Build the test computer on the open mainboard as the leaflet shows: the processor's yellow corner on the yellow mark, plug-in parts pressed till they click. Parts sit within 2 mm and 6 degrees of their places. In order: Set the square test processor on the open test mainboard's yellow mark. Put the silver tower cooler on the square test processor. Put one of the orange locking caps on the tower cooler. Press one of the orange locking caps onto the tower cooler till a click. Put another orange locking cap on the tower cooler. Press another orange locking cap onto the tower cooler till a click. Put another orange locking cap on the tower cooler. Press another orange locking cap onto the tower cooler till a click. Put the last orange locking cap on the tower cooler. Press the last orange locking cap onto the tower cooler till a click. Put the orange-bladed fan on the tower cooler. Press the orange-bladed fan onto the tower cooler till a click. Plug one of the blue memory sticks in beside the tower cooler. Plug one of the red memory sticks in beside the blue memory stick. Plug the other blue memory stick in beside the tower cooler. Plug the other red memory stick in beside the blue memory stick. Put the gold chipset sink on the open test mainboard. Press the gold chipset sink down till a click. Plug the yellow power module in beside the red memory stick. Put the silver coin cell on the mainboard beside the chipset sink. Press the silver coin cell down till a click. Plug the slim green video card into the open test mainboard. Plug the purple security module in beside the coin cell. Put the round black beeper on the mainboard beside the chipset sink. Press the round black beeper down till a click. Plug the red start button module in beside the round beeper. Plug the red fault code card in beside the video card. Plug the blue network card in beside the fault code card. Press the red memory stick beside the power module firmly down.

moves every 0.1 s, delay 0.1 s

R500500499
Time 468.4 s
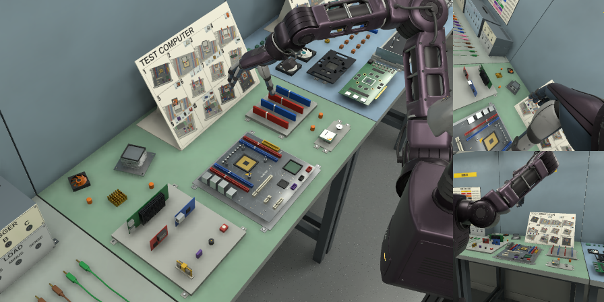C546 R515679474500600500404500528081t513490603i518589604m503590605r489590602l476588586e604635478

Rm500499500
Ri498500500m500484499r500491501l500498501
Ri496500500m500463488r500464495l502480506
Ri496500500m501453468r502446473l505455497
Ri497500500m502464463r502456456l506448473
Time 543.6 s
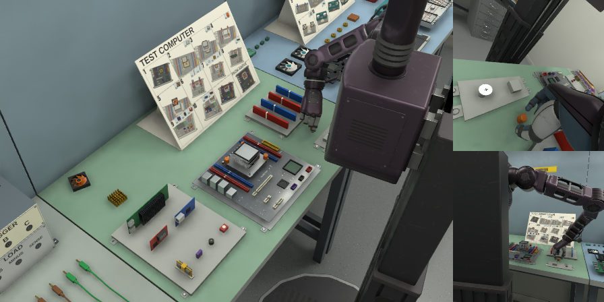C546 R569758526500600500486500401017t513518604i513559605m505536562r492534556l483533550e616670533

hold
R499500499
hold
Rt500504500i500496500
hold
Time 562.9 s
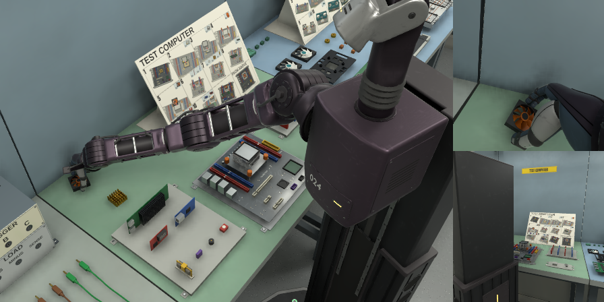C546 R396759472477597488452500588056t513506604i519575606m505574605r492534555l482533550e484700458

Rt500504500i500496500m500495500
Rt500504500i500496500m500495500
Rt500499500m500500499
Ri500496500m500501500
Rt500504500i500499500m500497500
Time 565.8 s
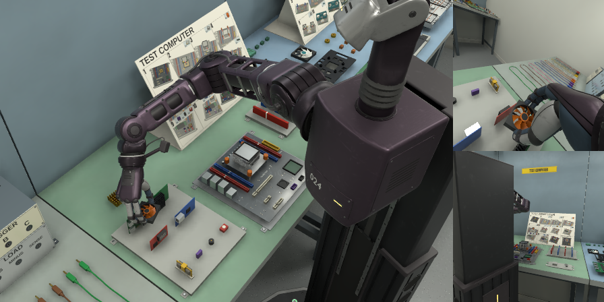C546 R452736426526597494478500402045t513510604i520568605m505568606r491535547l482535543e496680490

R530496473499473500500e483498488
R520497482499483500500e487495492
R509498491
hold
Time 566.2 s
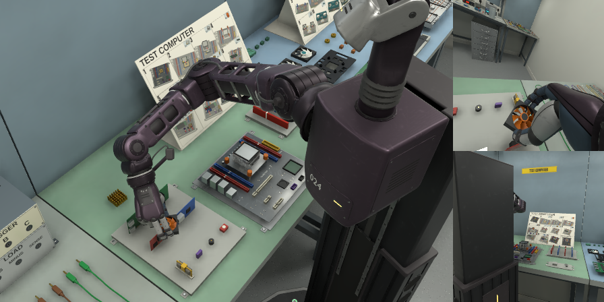C546 R464735416525597504518500402045t513510604i520568605m505568606r491535547l482535543e489681485

R501500499500500500500
hold
hold
R500499499 B500500495
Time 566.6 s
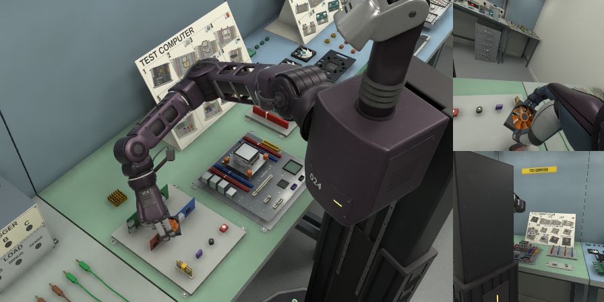C546 R465735415525597505519500402045t513510604i520568605m505568606r491535547l482535543e489681484

B499501485
B499502474
B498503463
B498503453
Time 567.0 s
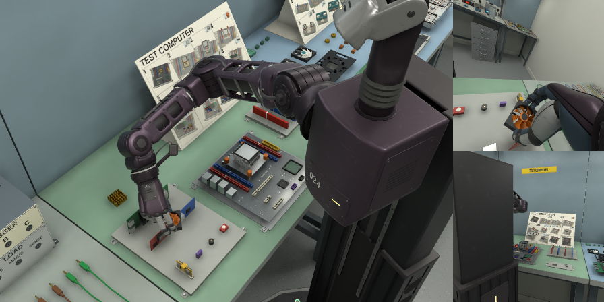C546 R466734421526597503514500401045t513510604i520568605m505568606r491535547l482535543e493681487

B498504445
B498504439
B497505432
B497505427
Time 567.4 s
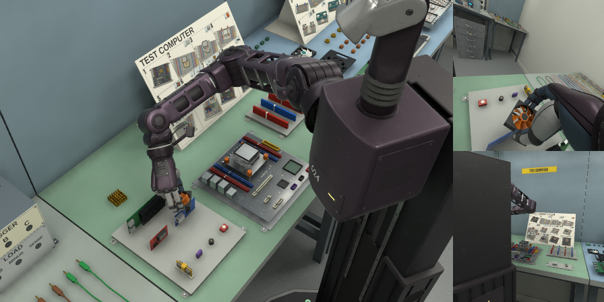C546 R472734438526597499496500400045t513510604i520568605m505568606r491535547l482535543e508681498

B497506424
B497506421
B497505422
B497505422
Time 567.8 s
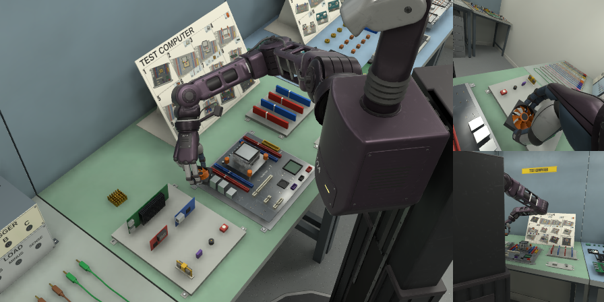C546 R484734459525597493473500404045t513510604i520568605m505568606r491535547l482535543e534681509

B497505424
B497505428
B497505436
B497505442
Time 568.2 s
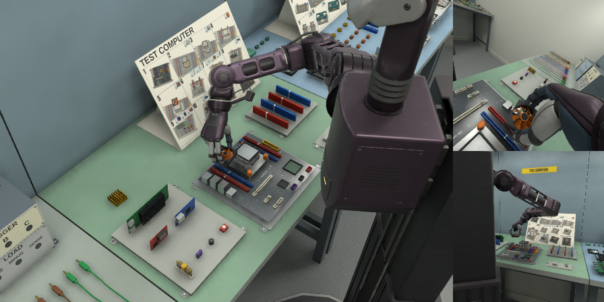C546 R501734476522597487452500412045t513510604i520568605m505568606r491535547l482535543e560681513

B498504449
B499503458
B499502467
B499501478
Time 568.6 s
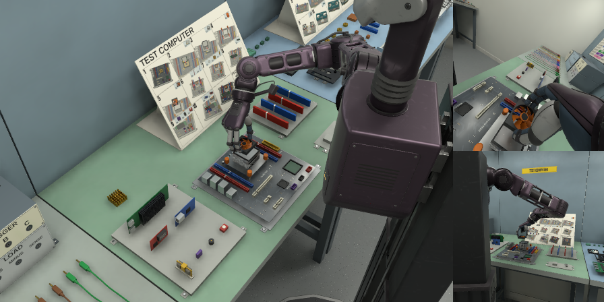C546 R513734484520597484440500420045t513510604i520568605m505568606r491535547l482535543e579681513

B499500489
R500500499
hold
hold
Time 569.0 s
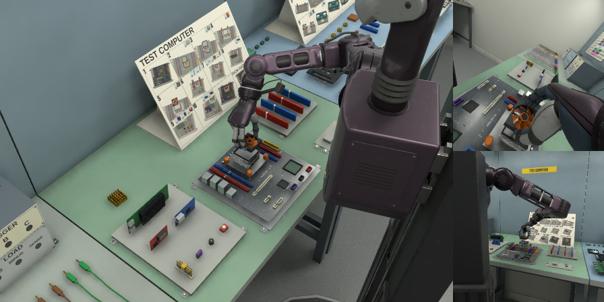C546 R516734486520597484438500422045t513510604i520568605m505568606r491535547l482535543e584681512

hold
hold
R500509501
R500517503500499500500
R500514502
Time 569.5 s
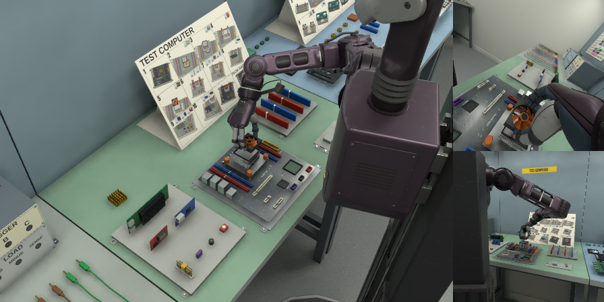C546 R516736486520597484438500422045t513510604i520568605m505568606r491535547l482535543e584682512

hold
hold
hold
hold
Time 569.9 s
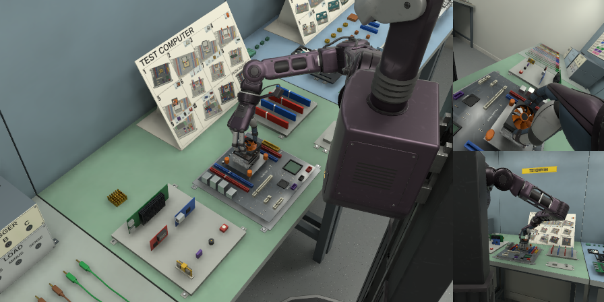C546 R516739487520597484439500421045t513510604i520568605m505568606r491535547l482535543e583684511

hold
hold
R500499500
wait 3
R499502498
R499505498500499500500
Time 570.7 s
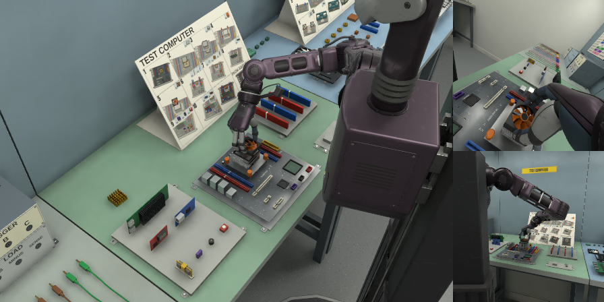C546 R516739487520597484439500421045t513510604i520568605m505568606r491535547l482535543e583683511

R498505498
R497504498
R497503498
R498503499
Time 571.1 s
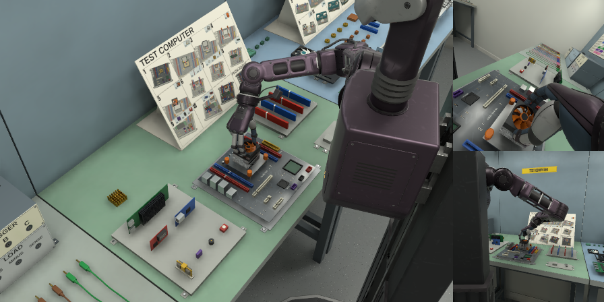C546 R515741487520597484439499421045t513510604i520568605m505568606r491535547l482535543e582685510

R498502499
R497502499
R496502499
Re497498502
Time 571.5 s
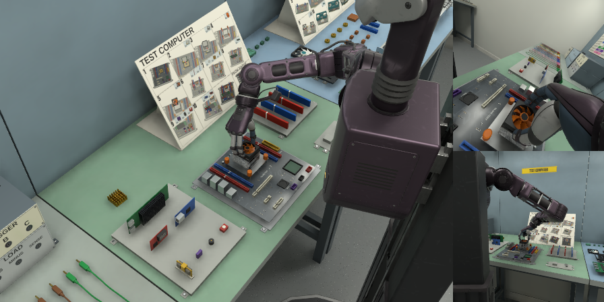C546 R514742487520597484439499420045t514510605i520568605m506567605r491535547l482535543e581686510

R499503499
R502503500e500494503
Re501495502
hold
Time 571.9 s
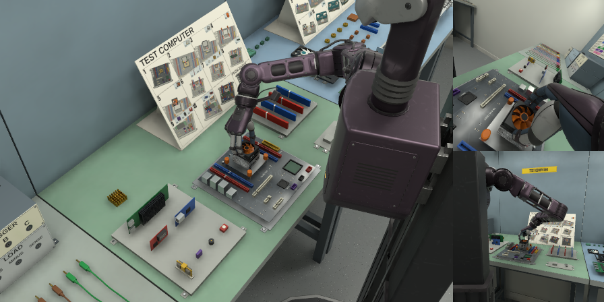C546 R514742487520597484439499421045t514510605i520568605m506567605r491535547l482535543e581685511

hold
R501500499
R500497499
R500496499
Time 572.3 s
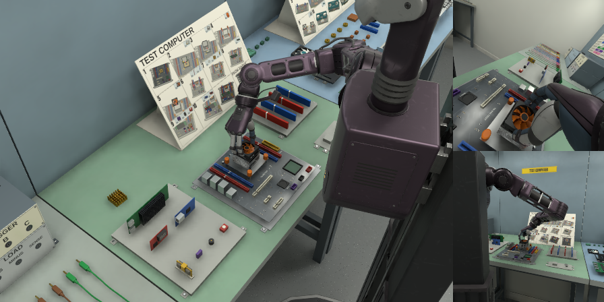C546 R514742487520597484439499421045t513510605i520568605m506567605r491535547l482535543e581684511

R499495499
R500496499
R500497499
hold
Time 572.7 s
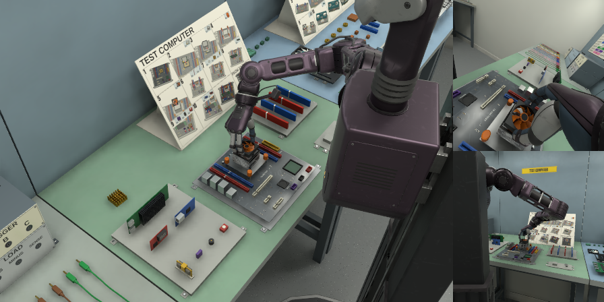C546 R514740487520597484439500421045t513510604i520568605m505567605r491535547l482535543e581683512

hold
hold
R502501499500499500500
R503502499
R501503499
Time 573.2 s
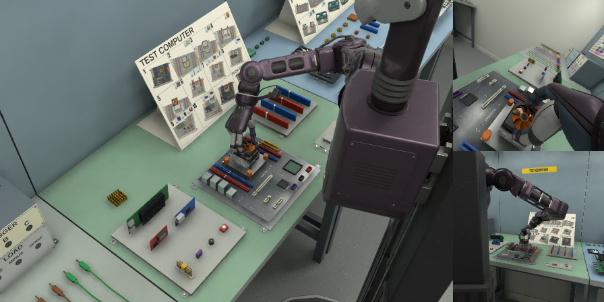C546 R515740487520597484440499420045t513510604i520568605m505567605r491535547l482535543e581683512

R499503499
R498503498
R498503498
R497502499
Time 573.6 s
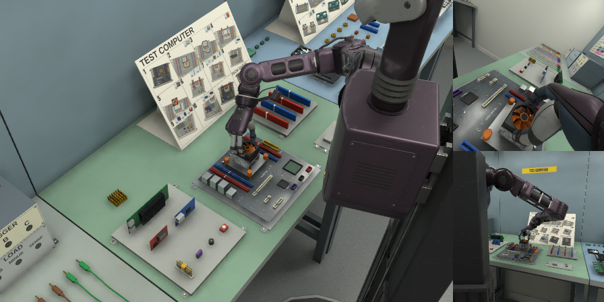C546 R514742486520597484440499420045t513510604i520568605m506567605r491535547l482535543e581684511

R497502499
R496502499
R496503498
R499503499
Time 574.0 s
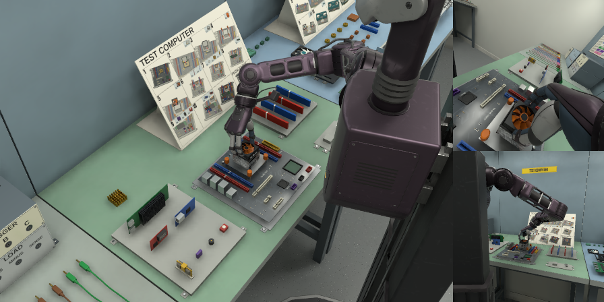C546 R513742486520597484440499420045t514510605i520567605m506567605r491535547l482535543e580685511

R502504500
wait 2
Rt499516498i499494500m500492498r500501500
Rt500505500i500498500m500497500
Rt500499500i500501500m500501500r500499500
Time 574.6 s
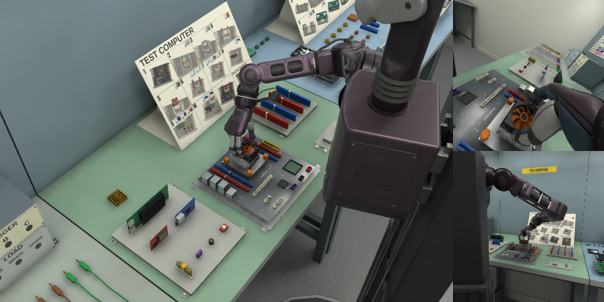C546 R514742486520597484440499420045t514510605i520568605m506567605r491535547l482535543e580685511

Rt500497500i500503500m500503500r500499500
Rt500495500i500505500m500505500
Rt499494500i500506500m500507501r500500503l500499503
Rt499497500i500504500m499507500r500499503
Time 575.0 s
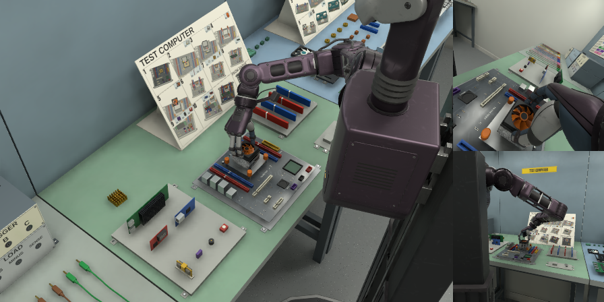C546 R514743487520597484440499420050t515508605i520570605m506570605r491535547l482535543e580685511

Rt498499500m499504500r500499506l501498505
R500498498m499500500l500500503
R501495498m500498500l500500503
R502492498501500501500r500500502
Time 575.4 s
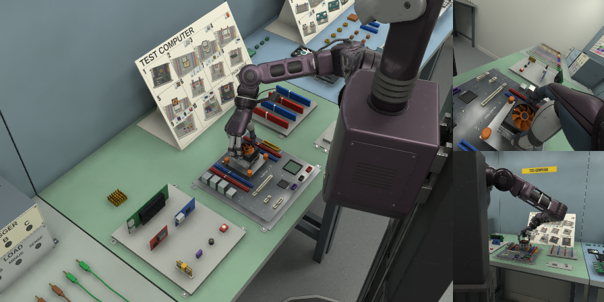C546 R514743487520597484440499420059t513504605i520575605m505577605r491534552l482533547e580685511

R503493498505500506500r500500502
R503495498509500511500l501500501
R503496497510500514500
R502496497510500513500
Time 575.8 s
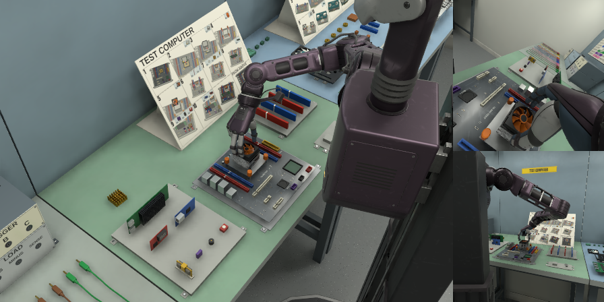C546 R515740486513599491440500420058t513504605i520575605m505575605r491534555l482534549e584681512

R501497497507500509500l500499501
hold
hold
hold
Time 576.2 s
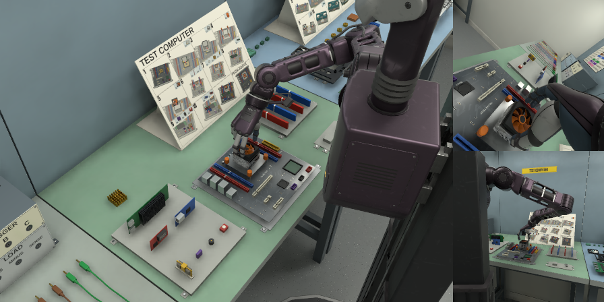C546 R515739486500600500440500420058t513504605i520575605m505575605r491534555l482533550e589675514

Rt500511500i500488500m500488500
hold
Rt500511500m500493500
Rt500503500m500496500
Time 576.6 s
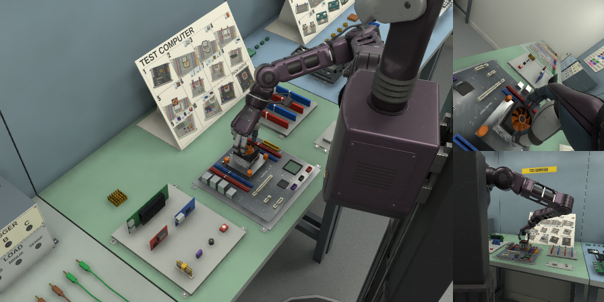C546 R515740486500600500440500420048t513508605i520569606m505569605r491534555l482533550e589675514

Rt500502500
Rt500503499i499497499m500496499
R500501499t500500499i500499500m500499500
R500504499t500501500
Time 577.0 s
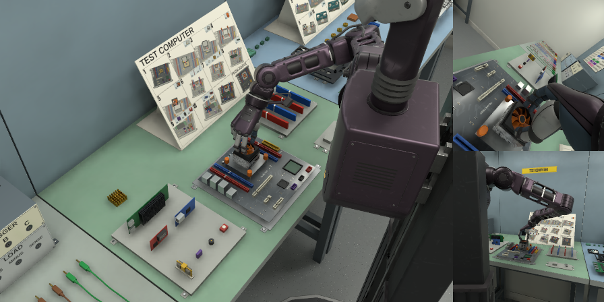C546 R515740486500600500440500420034t513516605i520562605m505562605r491534555l482533550e589675514

R499506499
R499506499i500501500m500501500
R500508500
R500511500
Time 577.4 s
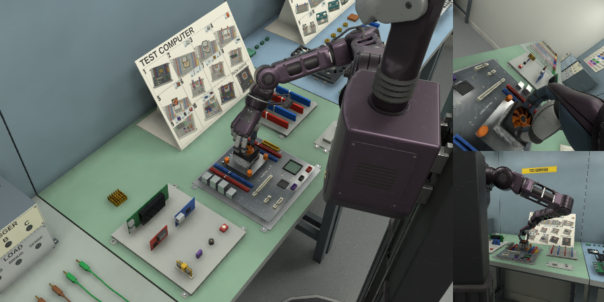C546 R515740486499600500440500420033t513516605i520561605m505561605r491534555l482533550e589677513

R499513501m500502501
R499515501i499503501m500503501
R499517501
Ri499504502m500504502
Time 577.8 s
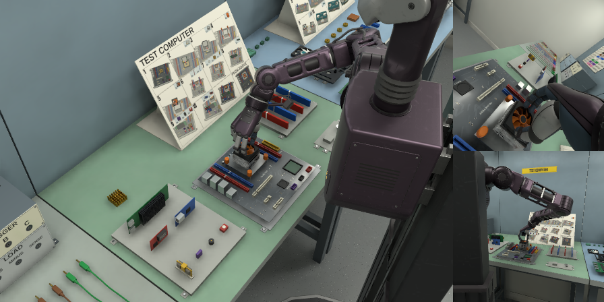C546 R515741486499600499440499420033t513515605i520561604m505561604r491534555l482533550e589677513

Rt500502500m501505502
Ri499505502
Rt500503500m501506502
R500515502t500501500i499509502m500509502
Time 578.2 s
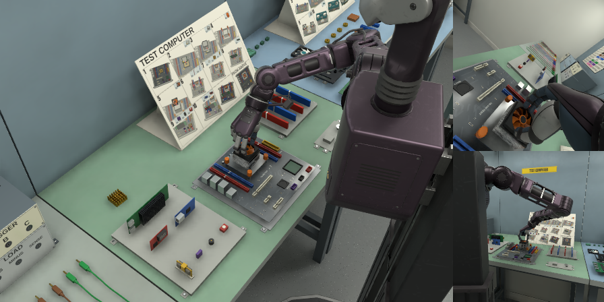C546 R515741486499600499440498420033t513515604i520560604m505560604r491534555l482533550e588678513

R500509501t500501500i499510502m500510502
R500503500t500499500i499510502m500511502
R500499500i499510502
R500496501t500498500i499510501m501507502
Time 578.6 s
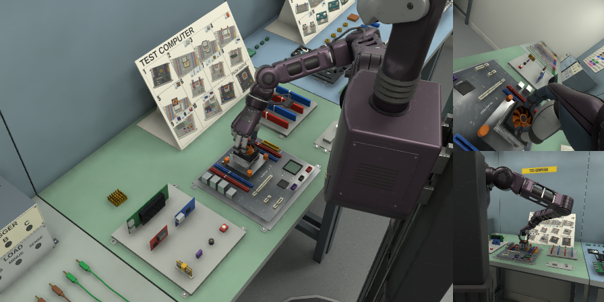C546 R515740486499600499440499420038t512515604i519564606m505568606r491534555l482533550e589677513

R505493510i500505500m500498500
R512491523t500499500i501496499m500495499
R521496539i501494499m500494499
R526501551
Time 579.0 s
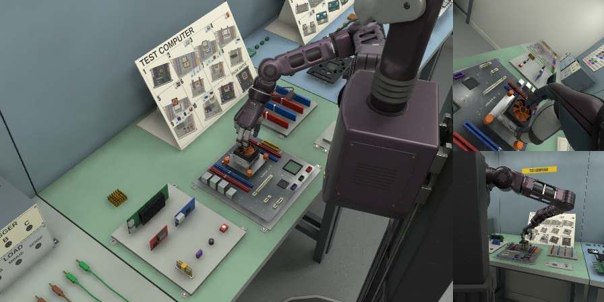C546 R518738493500600500440500420042t512514604i520569606m505568606r491534555l482533550e590671515

R528504557500501499500
R528505560i500499500
R529505560
R529504559501500500500e501509498
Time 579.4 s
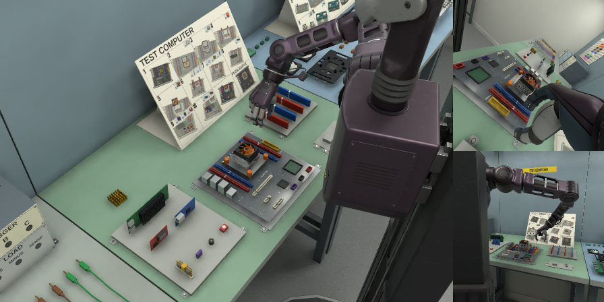C546 R530740517500600500439500421039t512514604i520566605m506565606r491534555l482533550e593660517

R528504556501501500500e498519497
R525506550
R519512534
R511516518
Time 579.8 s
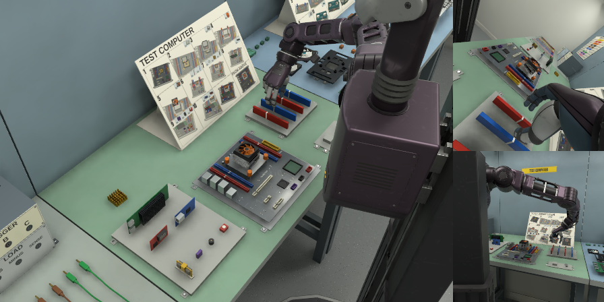C546 R541742540499600500438499421039t512514604i520565605m506565606r491534555l482533550e592667515

R504512507
hold
hold
hold
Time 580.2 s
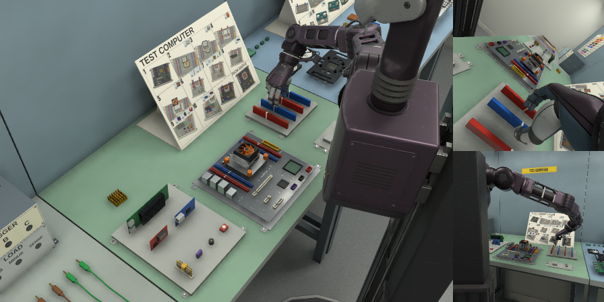C546 R543746544500600500438500421039t512514604i520565605m506565606r491534555l482533550e589674514

hold
hold
R499500498
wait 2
R500499498
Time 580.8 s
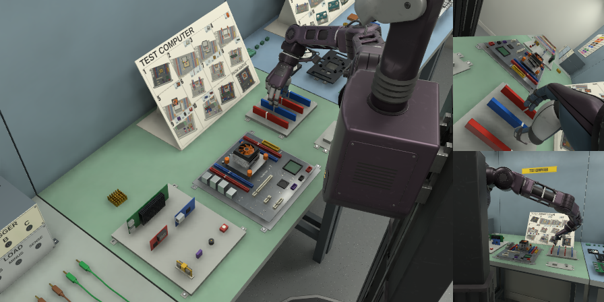C546 R543746543500600500438500421039t512514604i520565605m506565606r491534555l482533550e589674514

hold
hold
Rt500505500i500495500m500494500
hold
Ri500495500m500494500
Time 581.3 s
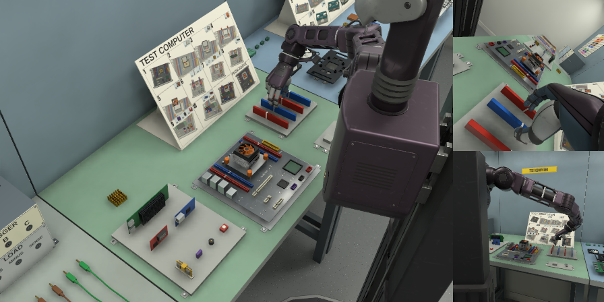C546 R543746543500600500438500421039t512514604i520565605m506565606r491534555l482533550e589674514

Rt500504500i500494500m500494500
Rt500504500
Rt500504500
Rt500501500m500498499
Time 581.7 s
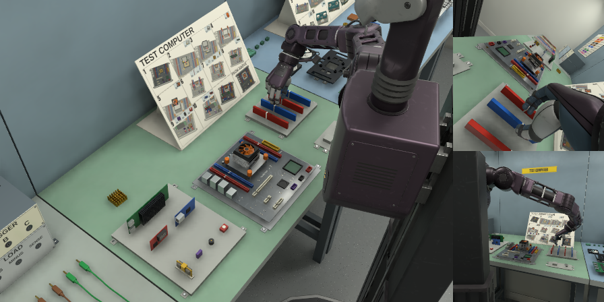C546 R543746543500600500438500421026t513519604i520558606m506557606r491534555l482533550e589674514

Rt501507498i500496499m499496498r500500499l501500499
R500504498t500501500i500499500m500501500r500500501l501500500e496502501
R499513498m500501500e491507499
R499517498i500502500m500502501r500500501e489513498
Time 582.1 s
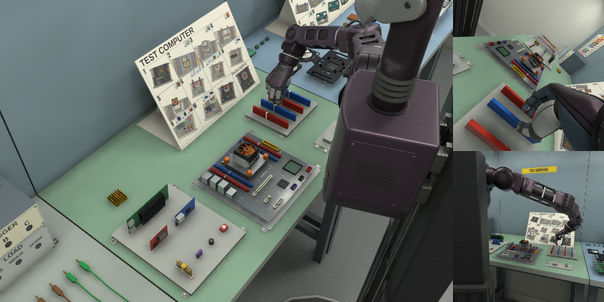C546 R543746543500600500439500421017t513524604i520554605m505553604r492534555l482533550e589674514

R499517498i500501500e489513497
R500511499500500500500
R500505499
hold
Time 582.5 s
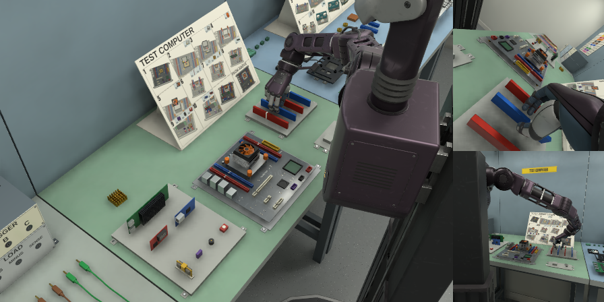C546 R543753543500600500439500421020t513523604i520555605m505555605r492533556l483533550e585678513

hold
R500499498
hold
Rt500505500i500495500m500495500
hold
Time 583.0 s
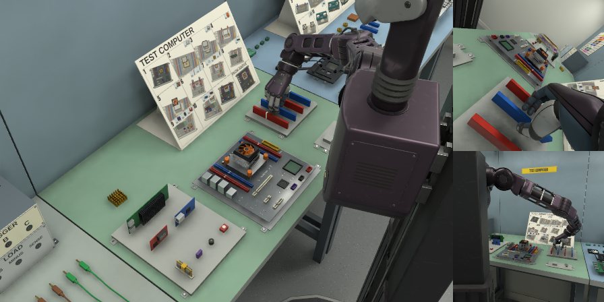C546 R543753543500600500439500421020t513523604i520555605m505555605r492533556l483533550e585679513

Rt500505500i500495500m500495500
Rt500505500i500495500m500494500
Rt500504500i500495500m500495500
Rt500504500i500495500m500494500
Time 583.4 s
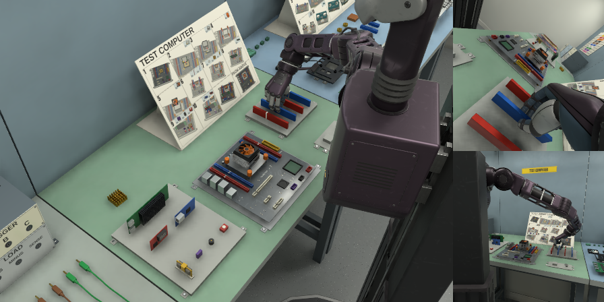C546 R543753543500600500439500421009t513528604i520550605m505549606r492533556l483533550e585679513

Rt500501500i500494500m500498500
Rt500503499i500499499m500498499
Rt501508497i499497498m500497497r500500499l500500499
Rt501513495i498496497m500495497r500500497l500500498
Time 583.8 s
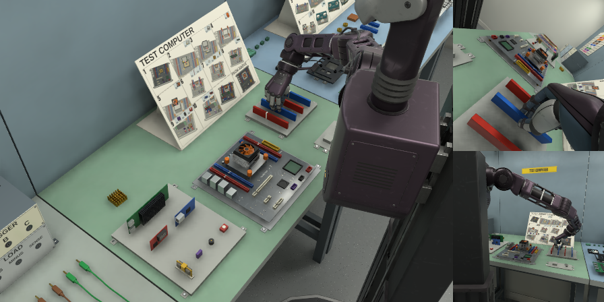C546 R543753543500600500439500421004t513529605i520546606m505546606r492533556l483533550e585679513

Rt501513495
R500498498t501512496i499494498l501500498
R500496498m499494497r500500498l501500498
R500492499r500500498
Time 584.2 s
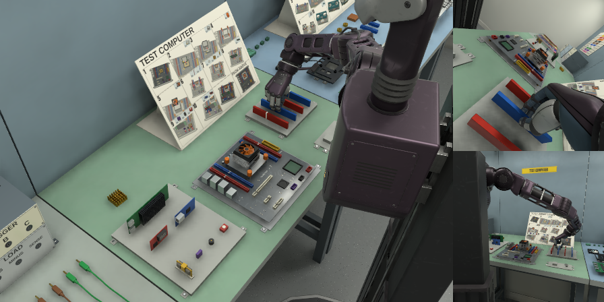C546 R543753543500600500439500421003t513531604i520546605m506546605r492533553l482533548e585678513

R499487499r500500498l500500498
R499476498
R497465496r500500498l500500498
R491455490
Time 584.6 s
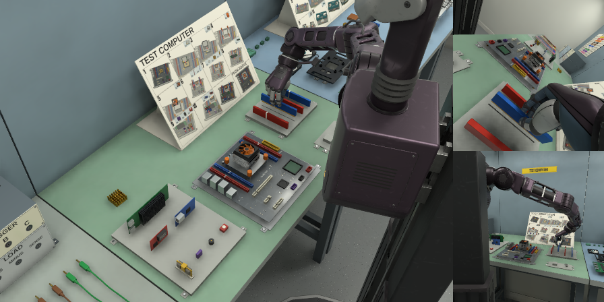C546 R542746543500600500439500421002t513531604i520546605m505546605r492533551l482533546e588674514

R482451481
R469459468r500501498l500501499
R460473458
R455486452
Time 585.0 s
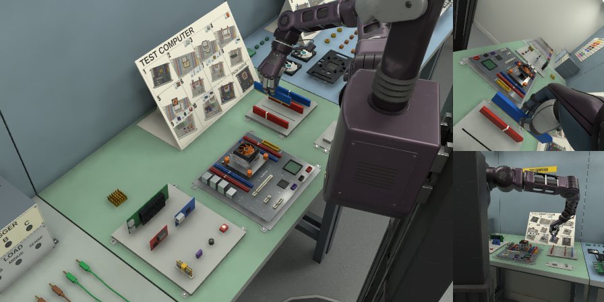C546 R533729534501600501439501421002t513531604i520546605m505546605r492534549l482533544e591655518

R456495450
R459499446
R465499442
R472499439
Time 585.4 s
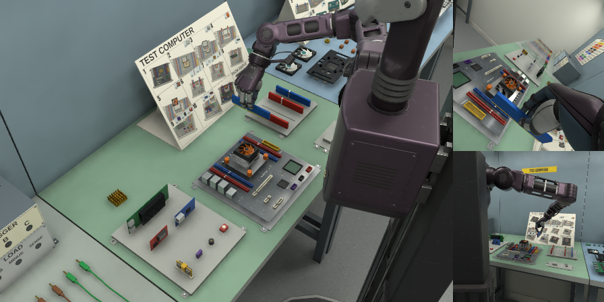C546 R516727513501600500439501421002t513531604i520546605m505546605r492534548l482534544e589662517

R478500436
R483506436
R487513438
R490526450
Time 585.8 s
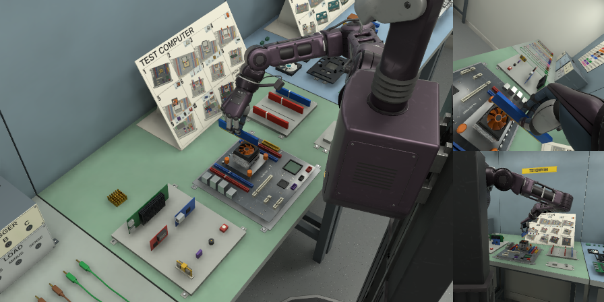C546 R507728486500600501439501421002t513531604i520546605m505546605r492534548l482534544e585673515

R493537464
R496539479
R499531491
R501517497
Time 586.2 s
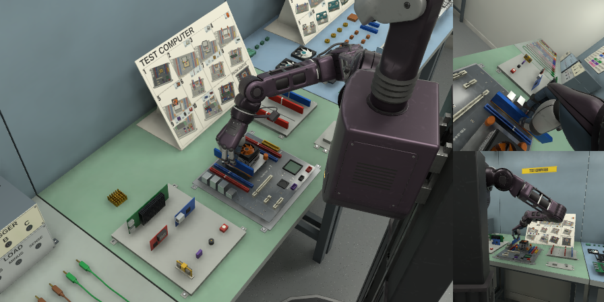C546 R505742474500600500439500421002t513531604i520546605m505546605r492534548l482534544e580687510

R501506499
hold
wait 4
R499499500
hold
